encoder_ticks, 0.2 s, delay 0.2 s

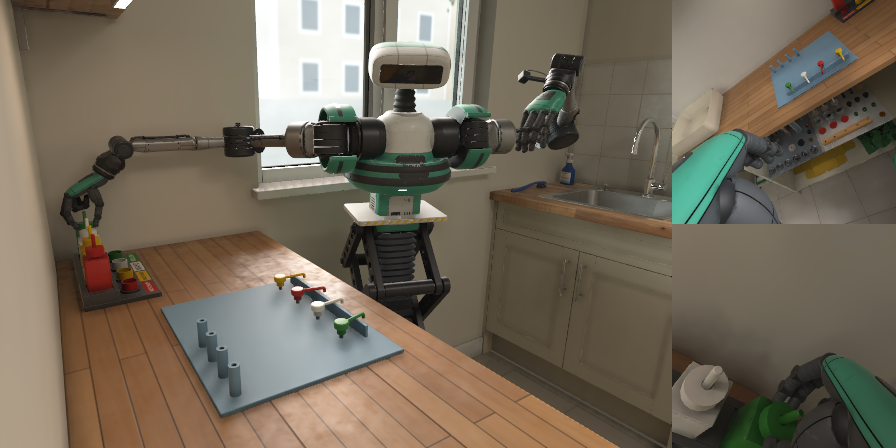R joints 99 128 -92 62 77 -53 16, 11 -883 128, 0 -1 -100, 19 -98 1, 29, tips 14 24 124, 24 68 125, 5 68 125, -10 40 61, -21 40 55. L joints 107 91 -64 129 128 -84 -15, 298 236 337, 0 0 -100, -46 89 0, 96, tips 15 12 123, 21 -106 124, 4 -106 125, -13 -107 122, -28 -104 102. Torso joints 297. Base. Camera 1295 -510 438, -94 23 -26, 24 97 0
3174,3509,999,2753,2922,1440,2226,29,14,24,124,24,68,125,5,68,125,-10,40,61,-21,40,55,3269,3082,1325,3511,3501,1087,1878,96,15,12,123,21,-106,124,4,-106,125,-13,-107,122,-28,-104,102,297,0,0,2048

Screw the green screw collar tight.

3077,3451,993,2775,2759,1319,2736,14,19,55,113,22,52,121,5,52,119,-10,41,57,-21,41,52,3269,3083,1325,3511,3501,1087,1877,96,15,12,123,21,-106,124,4,-106,125,-13,-107,122,-28,-104,102,297,0,0,2048
